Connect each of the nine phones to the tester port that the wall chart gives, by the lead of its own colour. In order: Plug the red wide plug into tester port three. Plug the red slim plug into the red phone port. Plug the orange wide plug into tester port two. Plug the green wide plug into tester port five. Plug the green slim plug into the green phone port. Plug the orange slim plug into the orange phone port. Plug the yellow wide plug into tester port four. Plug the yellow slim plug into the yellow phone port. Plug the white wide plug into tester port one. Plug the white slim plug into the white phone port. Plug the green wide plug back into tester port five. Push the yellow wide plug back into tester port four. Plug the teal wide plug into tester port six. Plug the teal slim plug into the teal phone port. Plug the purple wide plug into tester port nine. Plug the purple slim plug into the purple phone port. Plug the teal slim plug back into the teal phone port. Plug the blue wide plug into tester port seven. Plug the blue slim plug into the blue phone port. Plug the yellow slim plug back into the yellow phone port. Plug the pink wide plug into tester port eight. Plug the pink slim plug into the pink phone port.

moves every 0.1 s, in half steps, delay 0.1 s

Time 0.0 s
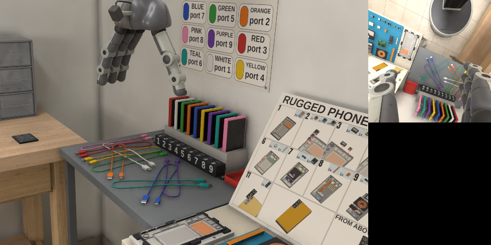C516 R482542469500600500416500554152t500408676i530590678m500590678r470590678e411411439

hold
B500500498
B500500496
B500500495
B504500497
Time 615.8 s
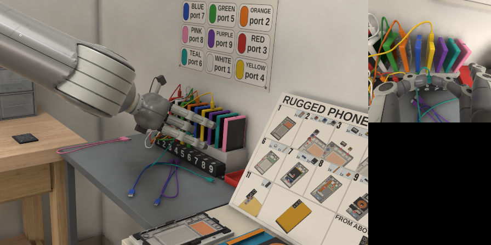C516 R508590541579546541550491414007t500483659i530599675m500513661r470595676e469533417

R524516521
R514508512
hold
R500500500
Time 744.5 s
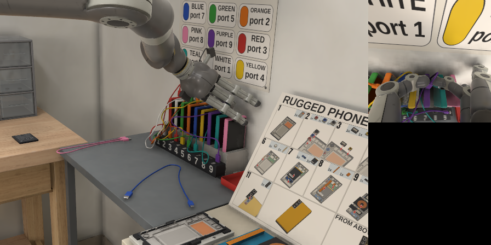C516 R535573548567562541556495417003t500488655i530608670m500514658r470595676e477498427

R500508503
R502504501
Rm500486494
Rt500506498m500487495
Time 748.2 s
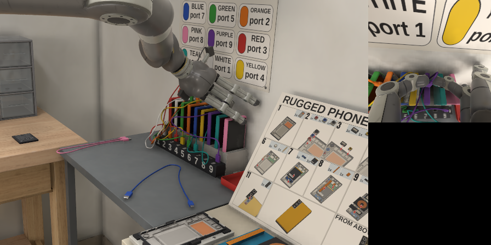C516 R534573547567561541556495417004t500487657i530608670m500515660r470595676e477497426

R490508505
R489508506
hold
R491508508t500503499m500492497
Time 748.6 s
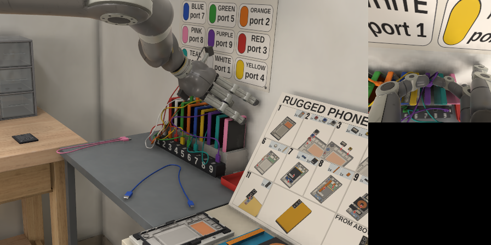C516 R533572547567561541556495417005t500487657i530608670m500515660r470595676e477497426

Rm500491496
R491508508e501512498
hold
Rm500492497
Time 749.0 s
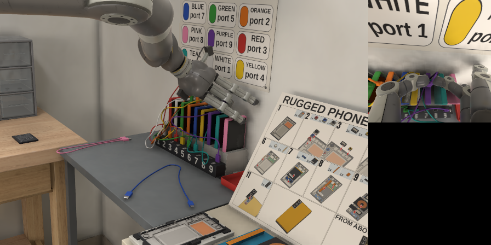C516 R533572548567561541556494417004t500487657i530608670m500515660r470595676e477497426

hold
hold
R496504505t500501499i500502499m500493497r500503499
R499502502t500498500i500505496m500497499r500514492
R499502502t500494501i500513490m500502500r500522487
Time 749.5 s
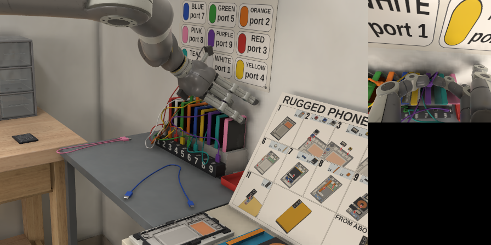C516 R533572548567562541556495417004t500487657i530608670m500515660r470596676e477497426

R499502502t500493500i500513490m500503500r500519488
Rt500494500i500512490m500504500r500516489
R497502500t500497500i500506495r500510491
R495498496504500498500i500505496
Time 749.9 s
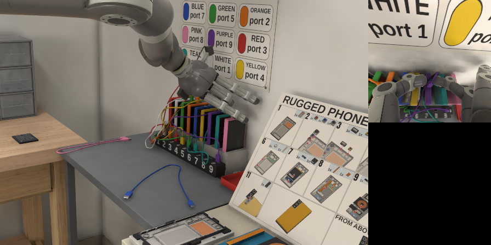C516 R533572548567562542556495417014t500481658i530618663m500518660r470618663e477497426

R495496490508500497500i500503497r500504497
R493496486512500495500i500505496
R493498486515500495500i500505496m500499500r500504496
R492500488515500495500i500505496
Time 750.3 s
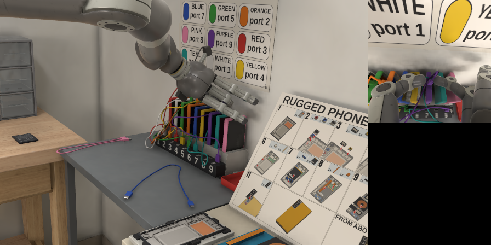C516 R532572546568558545556498417016t500479658i530619662m500519660r470623658e477500422

R492502491512500495500i500504496
R495502496
Ri500502498
R500500500i500503497
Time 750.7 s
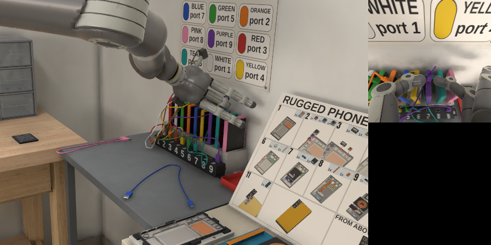C516 R531572544570552549556504417015t500479658i530622660m500518660r470625656e476505416

hold
Ri500505496
hold
Ri500503497
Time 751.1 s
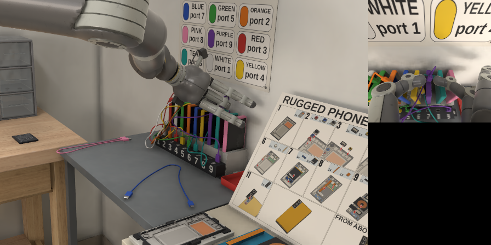C516 R531572544570552549556503417015t500479658i530622660m500518660r470625656e476505416

hold
hold
hold
hold
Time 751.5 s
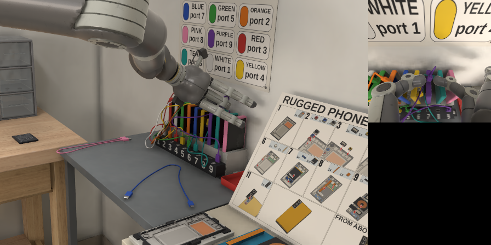C516 R531572544570552549556503417015t500479658i530625657m500518660r470625656e476505416

hold
hold
hold
R500500500498500496500
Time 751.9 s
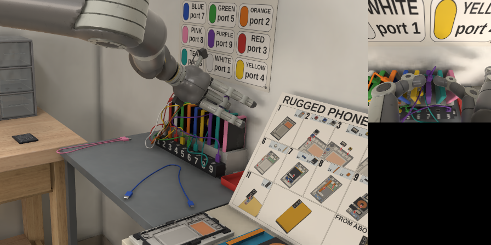C516 R531572544570552549556503417015t500479658i530625657m500518660r470625656e476505416

R500502500498500493500
R499502502497500492500
R500502503498500493500
hold
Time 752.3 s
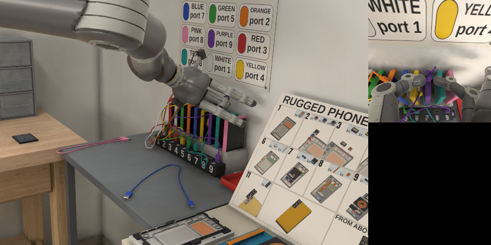C516 R531572544572550549556500417015t500479658i530625657m500518660r470625656e476506417

R500500500
hold
hold
Rt500504500m500496500
Rt500505500m500495500
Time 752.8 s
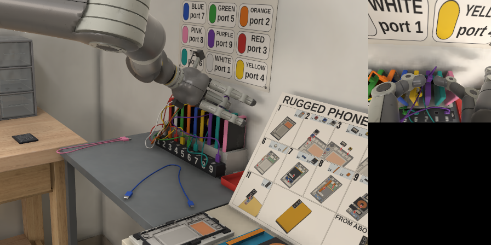C516 R531572544573549549556499417015t500479658i530625657m500518660r470625656e476507417

Rm500495500
Rt500504500m500495500
Rt500503500m500495500
Rt500499500m500499500
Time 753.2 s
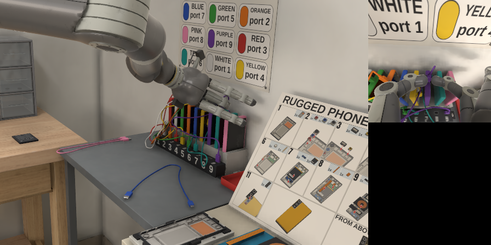C516 R531572544573549549556499417006t500484658i530625657m500513660r470625656e476507417

Rt500501498i500498502m500495496r500497503
Rt500504497i500493506m500491494r500493506
Rt500506496i500493506m500489493r500493506
Ri500492506m500490495r500492506
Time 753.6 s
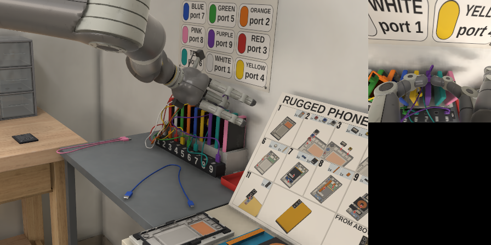C516 R531572544573549549556499417005t500484658i530623659m500512660r470622659e476507417

Rt500508496i500492506m500489495r500492506
R500500500i500492506r500492506
Ri500492505r500492505
Ri500492505r500492505
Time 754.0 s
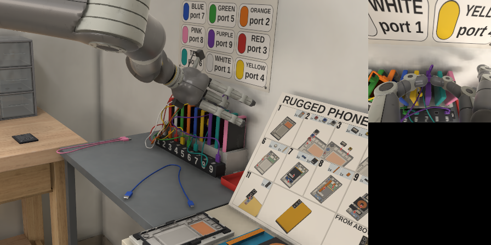C516 R531572544573549549556499417004t500484658i530613666m500511660r470613666e476507417

Ri500492505r500492505
R499500502i500492505r500492505
Ri500492504r500492504
hold
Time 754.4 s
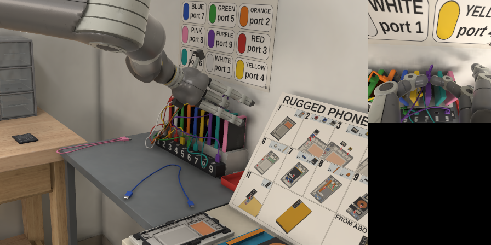C516 R531572544573549549556499417004t500484658i530603673m500512660r470603673e476507417

Rr500496502
Ri500496501r500496501
hold
R500502500t500509495i500499500m500487492r500499500
R500502497502500494500t500512492m500481488
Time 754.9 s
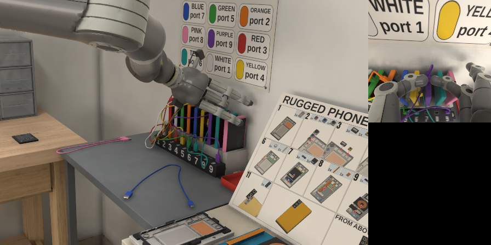C516 R531572545573549549556499417004t500484658i530594676m500512660r470594676e476507417

R500504497505500491500t500513492i500501500m500481487e495532488
R498506499508500491500t500514492m500479487
R497508497508500491500
R498510499i500499501r500499501
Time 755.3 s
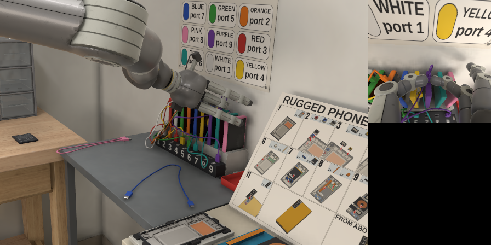C516 R530572544576542551556499417004t500484658i530596676m500512660r470595676e475512416

R500510500
R500512500
R500514500
hold
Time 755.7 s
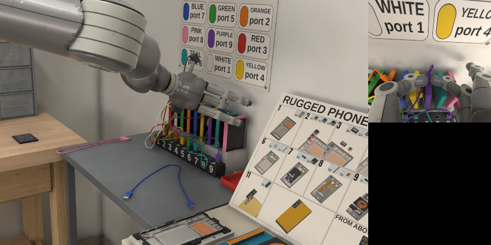C516 R530572544576540551556499417004t500484658i530595676m500512660r470594676e474515415

hold
hold
hold
hold
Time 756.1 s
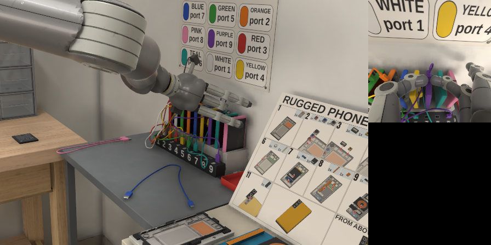C516 R530573544576540551556499417004t500484658i530595677m500512661r470594677e474515415

hold
hold
hold
hold
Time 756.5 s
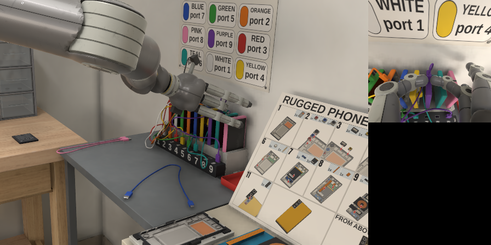C516 R530573544576540551556499417004t500484658i530595677m500512661r470594677e474515415

Rt500508495m500488493
R500504500t500501500m500499500
Rt500499500m500501500
Rt500497500m500503500
Rt500496500m500504500
R500498500t500495500i500507497m500506500r500507497
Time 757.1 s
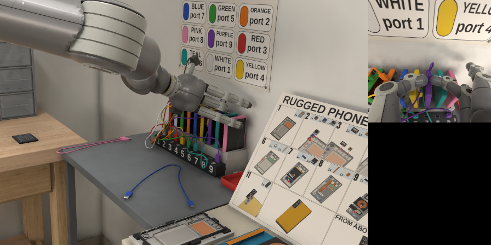C516 R530574544576540551556499417005t500483659i530595677m500512661r470594677e474515415

R500488500497500500500t500497500i500517491r500517491
R500480500496500502500t500499499i500521487r500523486
R502482501496500505500i500519487r500520487
R506486502495500506500i500512491r500513490
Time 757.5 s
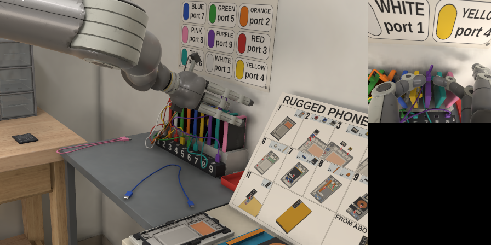C516 R530571544576541550556498417015t500480658i530609669m500518661r470609669e475512415

R510490506489500509500i500508493r500507494
R512494508485500514500i500505496m500500499r500505496
R510496506487502512500
R507496504489502509500i500502498
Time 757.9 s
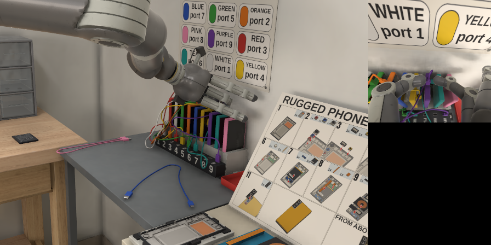C516 R532570545573550547556496417015t500480658i530622659m500518660r470621660e476504419

R503498503495500506500
hold
hold
hold
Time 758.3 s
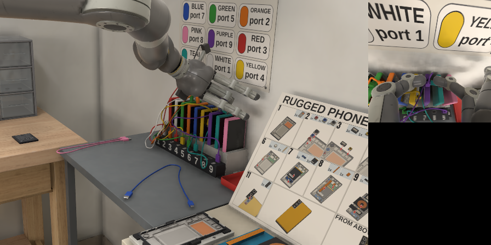C516 R533569546570556544556495417015t500480658i530624657m500518660r470625657e477499422

R500500500t500505500m500495500
hold
R499500502
Rt500501499m500498499r500499501
Rt500504498i500495504m500492496r500495504
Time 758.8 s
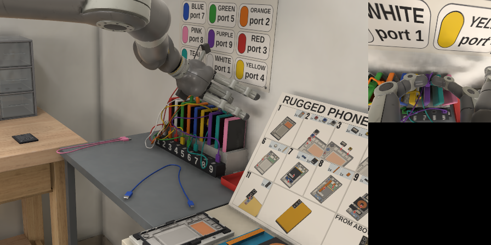C516 R533569546570556544556495417006t500484658i530624657m500514660r470625657e477499422

Rt500500499i500500501m500498499r500499500
Rt500503498i500496503m500494497r500496503
Rt500499501i500502498m500501502r500503498
Rt500501500i500498502m500498500r500499501
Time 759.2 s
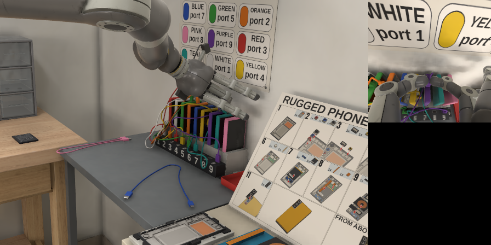C516 R533569546570556544556495417001t500485656i530622659m500510658r470622659e477499422

Rt500504499i500495504m500495498r500492506
Rt500503499i500492506m500495498r500490508
Ri500492506m500497499r500494505
R500504500t500500501i500492505m500501501
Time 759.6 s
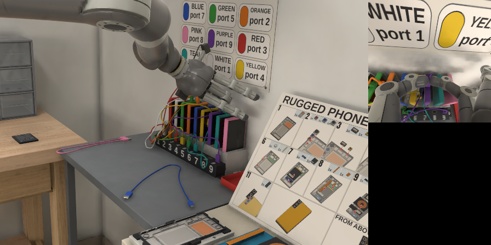C516 R533569546570556544556495417000t500486657i530617663m500508658r470612667e477499422

R500506500i500495503m500502502r500506495
R500508500i500502499r500508493
R500510500i500508495r500508493
R500510500i500509494r500505496e503512500
